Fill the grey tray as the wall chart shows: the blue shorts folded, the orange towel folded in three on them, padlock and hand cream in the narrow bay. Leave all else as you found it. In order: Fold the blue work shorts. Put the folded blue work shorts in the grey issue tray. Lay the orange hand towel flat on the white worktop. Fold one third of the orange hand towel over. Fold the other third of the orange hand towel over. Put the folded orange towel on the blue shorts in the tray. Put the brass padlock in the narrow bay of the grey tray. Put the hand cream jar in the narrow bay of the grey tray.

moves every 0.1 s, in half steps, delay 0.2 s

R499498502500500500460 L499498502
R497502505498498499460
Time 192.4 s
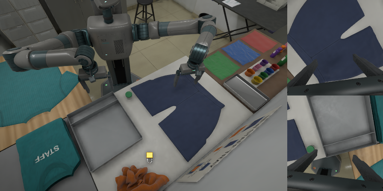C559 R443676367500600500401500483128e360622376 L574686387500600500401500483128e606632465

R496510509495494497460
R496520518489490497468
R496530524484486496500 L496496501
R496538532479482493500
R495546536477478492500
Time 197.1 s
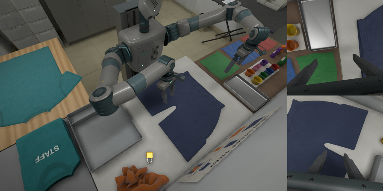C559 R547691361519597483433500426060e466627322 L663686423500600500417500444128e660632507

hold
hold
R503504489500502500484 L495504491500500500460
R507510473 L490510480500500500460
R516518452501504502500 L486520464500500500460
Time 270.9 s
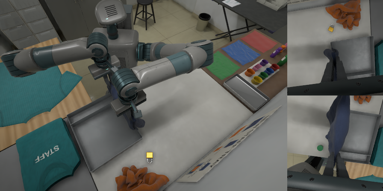C559 R464654358500600501417500445008e382606354 L493654315500600500417500444009e562599362

hold
hold
hold
hold
hold
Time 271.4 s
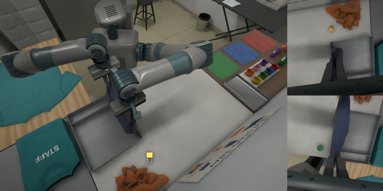C559 R464654357500600501417500445008e382606354 L492654314500600500417500444009e562599362

hold
hold
hold
hold
hold
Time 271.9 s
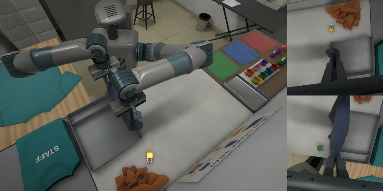C559 R464654357500600501417500445008e382606354 L492654314500600500417500444009e562599362

hold
hold
hold
hold
hold
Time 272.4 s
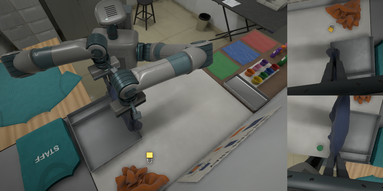C559 R464654357500600501417500445008e382606354 L492654314500600500417500444009e562599362

hold
hold
hold
hold
hold
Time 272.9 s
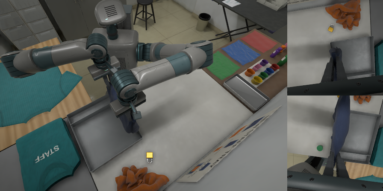C559 R464654357500600501417500445008e382606354 L492654314500600500417500444009e562599362

hold
hold
hold
hold
hold
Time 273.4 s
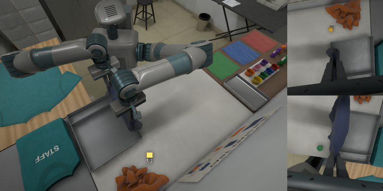C559 R464654357500600501417500445008e382606354 L492654314500600500417500444009e562599362

hold
hold
hold
hold
hold
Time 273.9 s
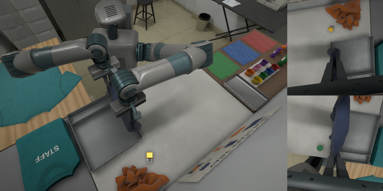C559 R464654357500600501417500445008e382606354 L492654314500600500417500444009e562599362

hold
hold
hold
hold
hold
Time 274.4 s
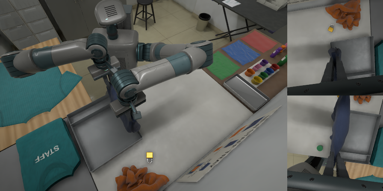C559 R464654357500600501417500445008e382606354 L492654314500600500417500444009e562599362

hold
hold
hold
hold
hold
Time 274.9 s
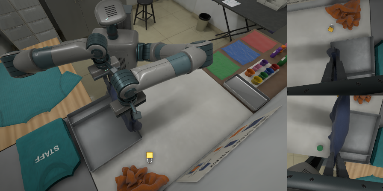C559 R464654357500600501417500445008e382606354 L492654314500600500417500444009e562599362

hold
hold
hold
R491500496 L491498496
R481502491 L481500491
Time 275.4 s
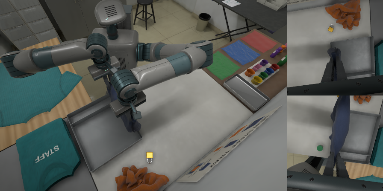C559 R464654357500600501417500445008e382606354 L492654314500600500417500444009e562599362

R466506482 L466506482
R459514478 L458514476
R461530478 L461530478
R469548484498500501500 L468546482
R481562491 L481562491
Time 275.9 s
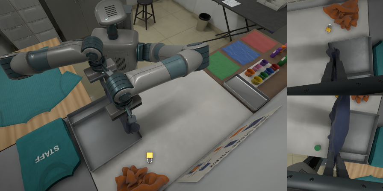C559 R459656354500600501417500445008e378608354 L487656311500600500417500444009e558599359

R488570495e479540485 L490570494e499526480
R493572498499500498500e481542484 L493572498
R491574498501500498500e477546484 L493572498499500498500
R486572495503500495500e472552483 L486570495501500498500
R481570491503500495500 L481570491503500495500
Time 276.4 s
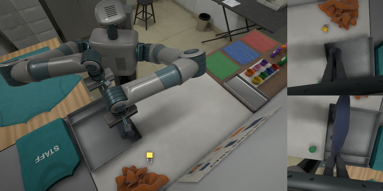C559 R456669352500600500417500445008e373616351 L484670309500600500417500444009e556604355

R471562485504500493500 L471562483504502493500
R461554478506500492500 L461554478506502490500
R453544471506500490500 L453542473506500490500
R448538469506500490500 L448538469506500490500
R448536469504500491500 L448536469504500493500
